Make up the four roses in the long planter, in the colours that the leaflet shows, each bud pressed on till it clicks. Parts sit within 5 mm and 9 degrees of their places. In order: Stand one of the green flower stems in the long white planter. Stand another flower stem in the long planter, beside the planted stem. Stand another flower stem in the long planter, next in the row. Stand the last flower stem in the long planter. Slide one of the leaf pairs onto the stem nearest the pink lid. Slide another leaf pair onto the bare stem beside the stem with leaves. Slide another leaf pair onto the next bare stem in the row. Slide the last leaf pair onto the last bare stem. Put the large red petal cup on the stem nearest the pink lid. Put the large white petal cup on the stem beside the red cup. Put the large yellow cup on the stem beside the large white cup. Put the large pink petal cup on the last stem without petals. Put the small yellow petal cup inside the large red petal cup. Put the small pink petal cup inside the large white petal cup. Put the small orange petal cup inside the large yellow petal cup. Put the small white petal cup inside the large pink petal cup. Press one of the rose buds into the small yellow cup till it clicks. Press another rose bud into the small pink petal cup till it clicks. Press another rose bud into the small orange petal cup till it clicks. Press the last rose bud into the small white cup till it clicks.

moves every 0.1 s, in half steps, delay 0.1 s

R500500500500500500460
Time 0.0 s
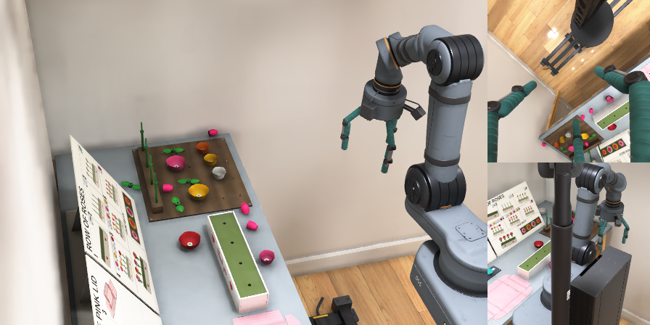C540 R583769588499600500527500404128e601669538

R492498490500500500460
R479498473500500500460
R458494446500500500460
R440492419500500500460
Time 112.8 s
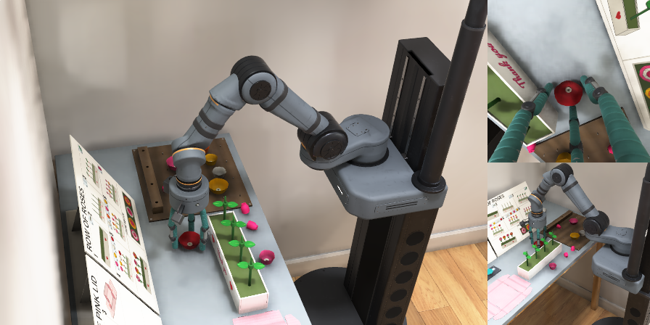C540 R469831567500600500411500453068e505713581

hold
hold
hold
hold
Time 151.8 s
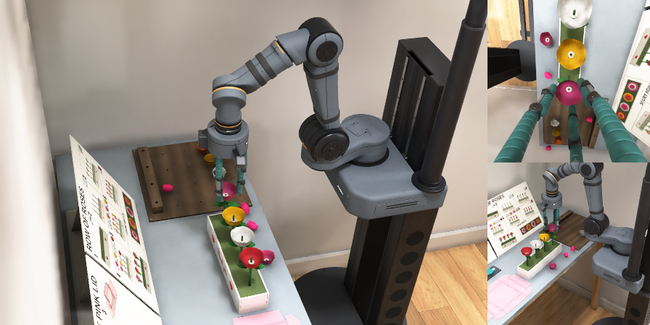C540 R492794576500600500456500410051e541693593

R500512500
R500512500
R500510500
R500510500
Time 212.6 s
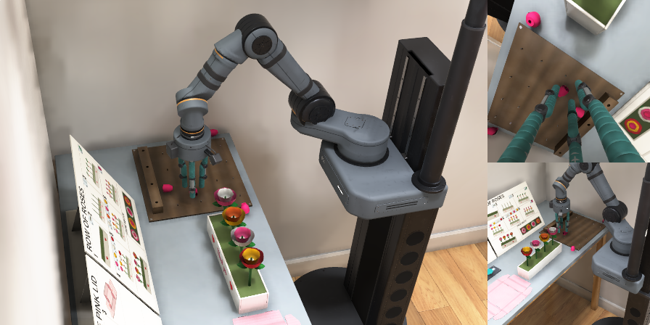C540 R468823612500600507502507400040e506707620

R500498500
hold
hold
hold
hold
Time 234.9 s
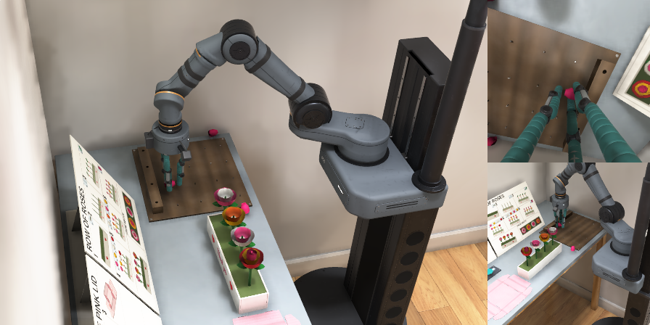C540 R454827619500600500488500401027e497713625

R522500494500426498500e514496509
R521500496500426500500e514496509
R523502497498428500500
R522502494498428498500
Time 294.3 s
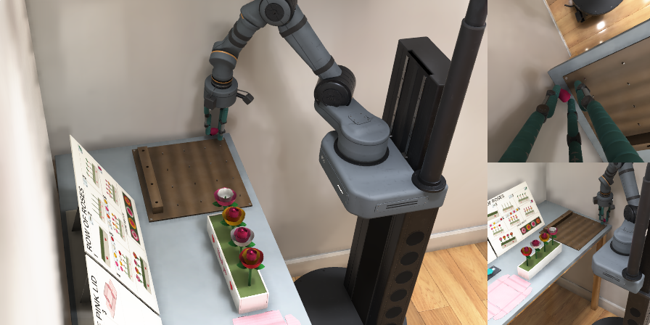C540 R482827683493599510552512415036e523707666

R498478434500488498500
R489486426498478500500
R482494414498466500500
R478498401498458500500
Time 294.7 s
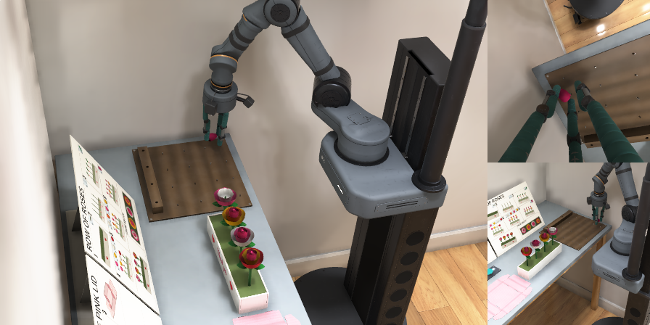C540 R481823667492599509565512425036e523704657

R476500394500454500500
R474500394500452500500
R473500396500452500500
R473500396498454500500
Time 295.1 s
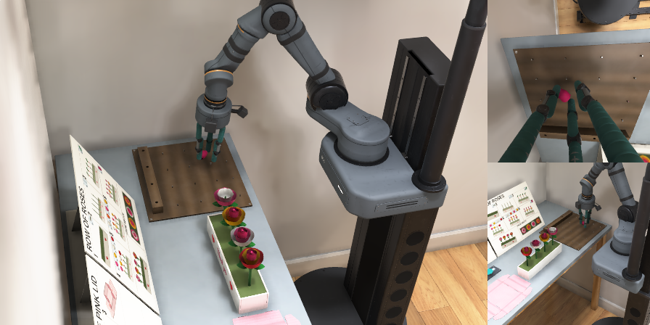C540 R475823644490599506587512452036e519704645

R473498396498454500500
R475500396498454500500
R479502409500458500500
R482504424500466500500
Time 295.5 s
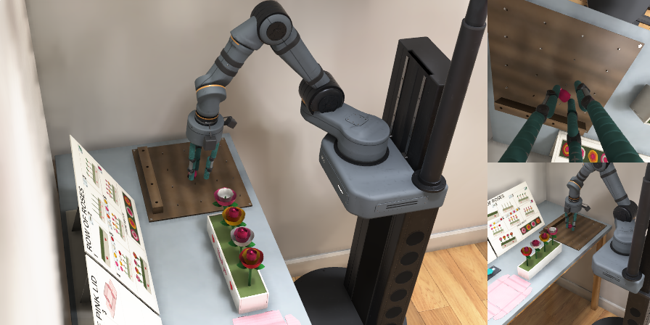C540 R469823621489599502598511487036e515705633

R488514450498478500500
R493526474498488500500
R496526491
R499518496500498502500
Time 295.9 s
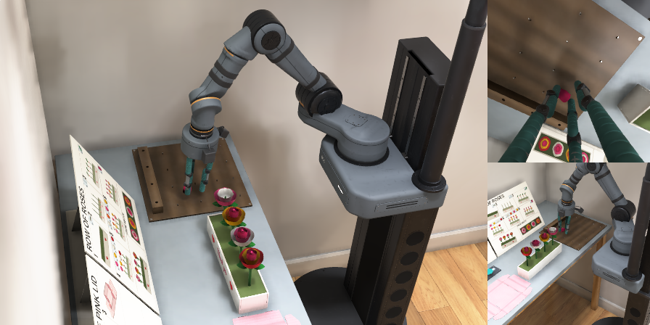C540 R468827615489599501599511494036e511708628

R500510500
hold
hold
hold
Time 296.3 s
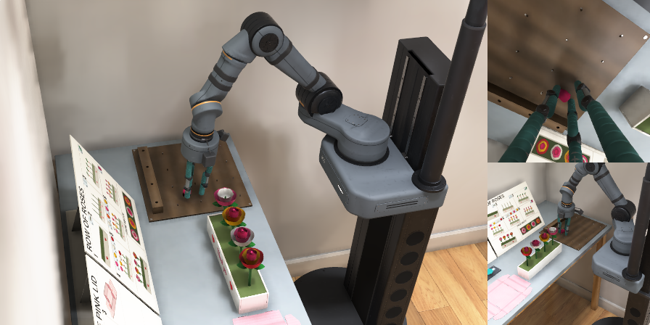C540 R468829615488599501599512495036e510709628

hold
R500502500
R500506500
R500510500
R500510500
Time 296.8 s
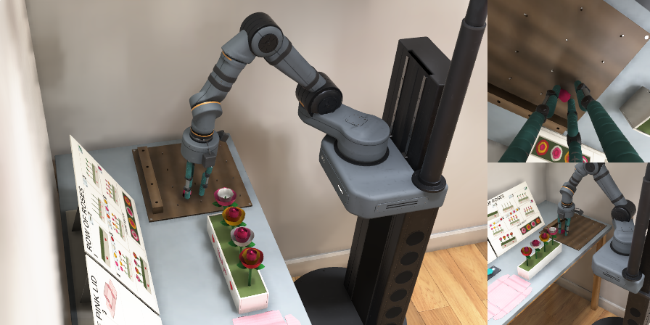C540 R468830615488599501599512495036e510710628

R502510500
R500500500
hold
hold
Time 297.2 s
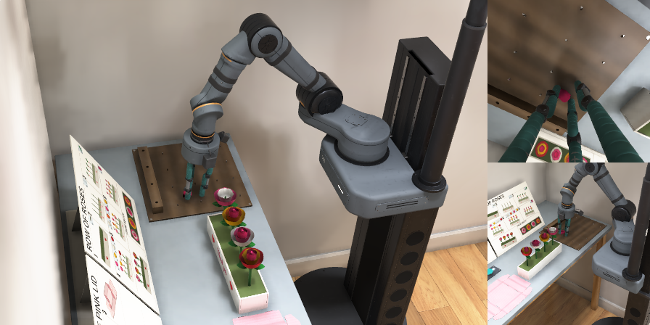C540 R468830615488599501599512495036e510710628

hold
hold
hold
R500500500500500500510
R502500500500500500509
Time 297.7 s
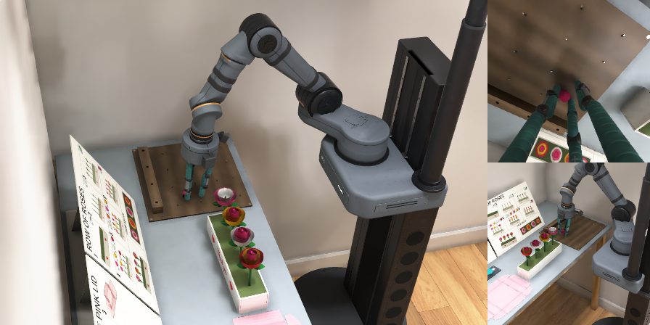C540 R468830615488599501599512495038e510710628

hold
R500500500
hold
hold
R502482498500506500500
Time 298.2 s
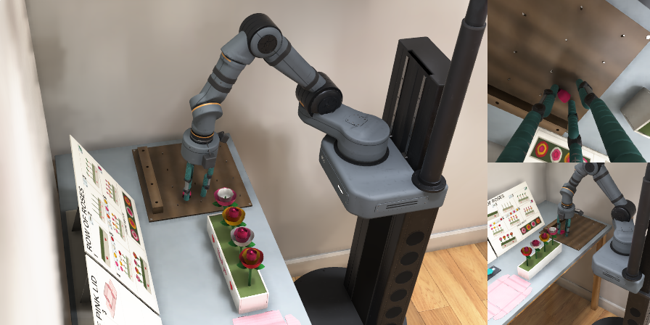C540 R468830615488599501599512495045e510710628

R503464497500514500493
R499468496500538500500
R493484492500562500500
R490496490500574500500
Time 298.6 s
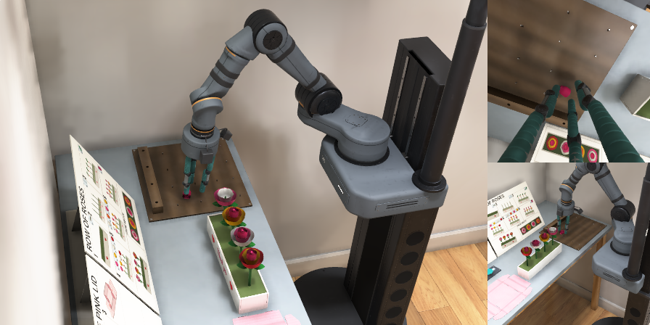C540 R468824614489599504594512468038e512707627

R490498490500576500500
R491498492500578500500
R491496492500578500500
R490496490500576502500
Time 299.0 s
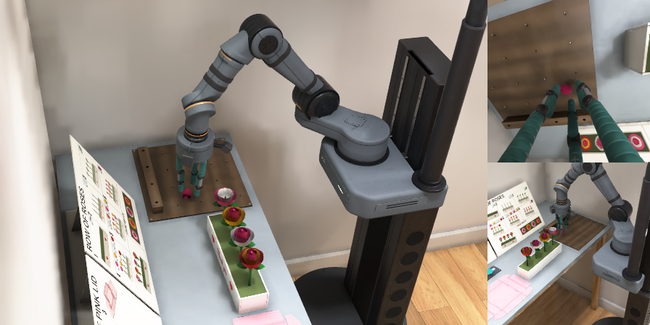C540 R466824612493599509561511422038e509708622

R490498490500576502500
R492498490500572500500
R494498490500564500500
R495498493500548502500
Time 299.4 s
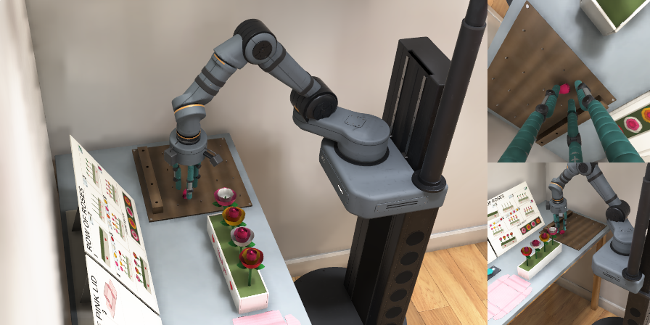C540 R464823610499599511513511401038e505710619

R497500495500534502500
R497500497500522500500
R498500498500514500500
hold
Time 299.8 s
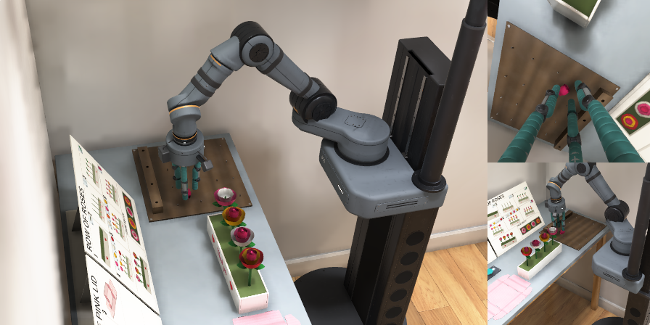C540 R464823609501599511493511401038e504711618

hold
hold
hold
hold
R500514502500496500500
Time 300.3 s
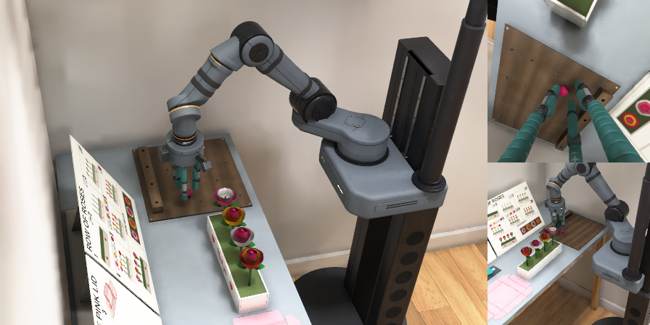C540 R464823609500599511493511401038e504711619

R500528502500494500500
R500534502498494500500
R500530502
R499524504
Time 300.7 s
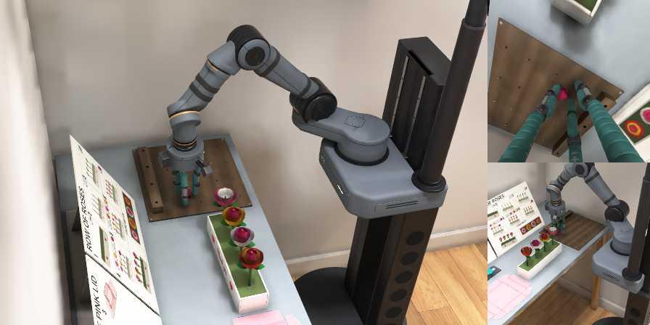C540 R464829610500599510497510401038e501714618

R500518502500500500500
hold
R500502500
hold
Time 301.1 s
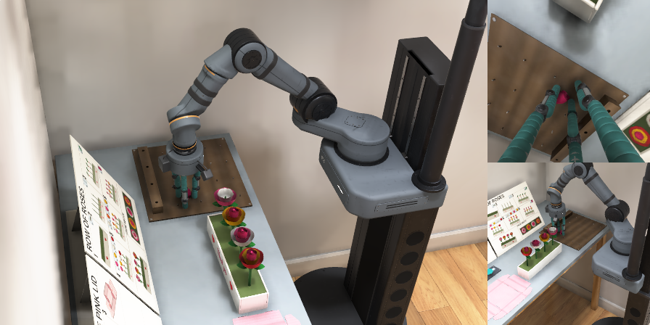C540 R464832610500599510497510401038e500715618

R500500500500500500487
hold
hold
hold
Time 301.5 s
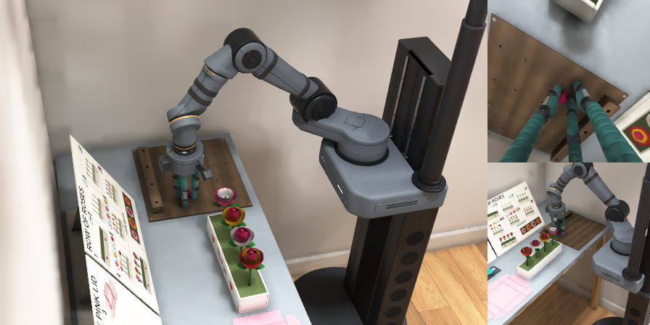C540 R464832610500599510497510401027e500715618

hold
hold
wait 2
R502478500498500500500
R504458499490500500500
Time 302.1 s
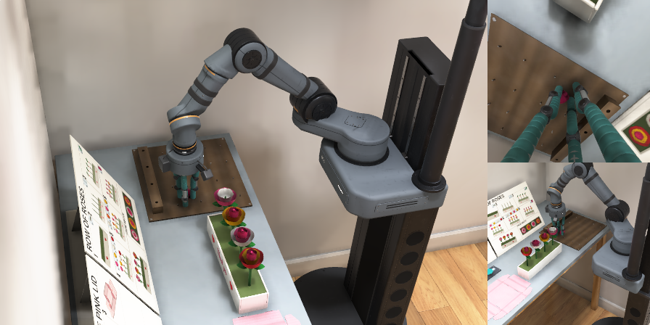C540 R464830610500600510497510401027e501714618

R513460495467500499500
R523476491445500500500e534484597
R525488489432500502500e531502613
R525494489430500501500e519524611
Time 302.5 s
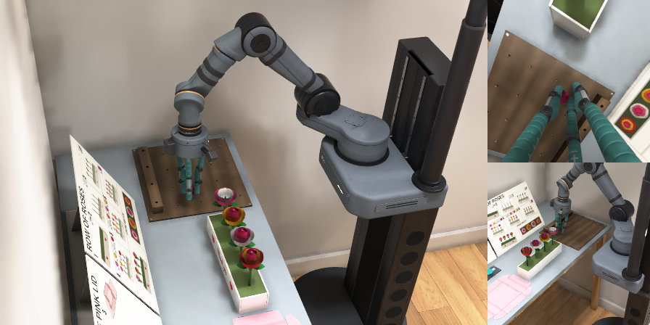C540 R468824608500597476497476403027e508710635

R523498487428500501500
R523496487426500502500
R523494489424500502500
R521494488424502502500
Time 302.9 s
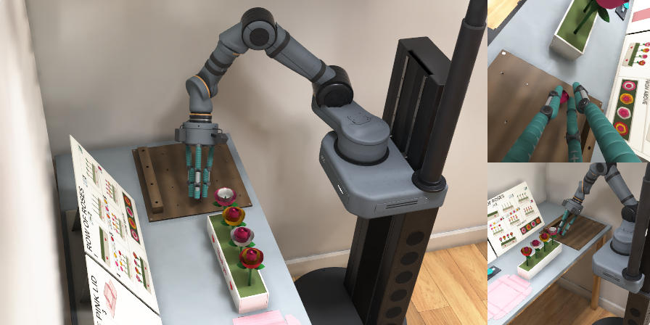C540 R473823605499573432498432427027e508722656

R521494488426502502500
R520494492430502503500
R517496496444502502500
R513504499459502501500
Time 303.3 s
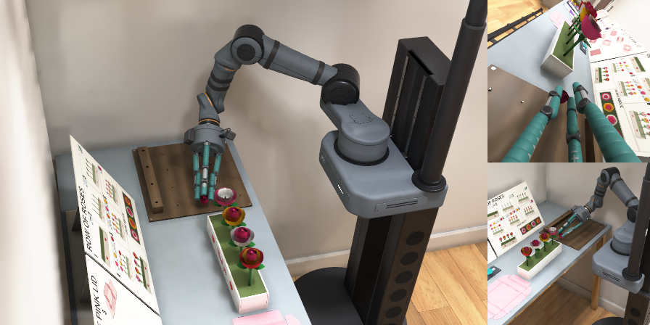C540 R477822604497533406499406467027e502744669

R509510498475500501500
R504516499
R502512498498500500500
hold
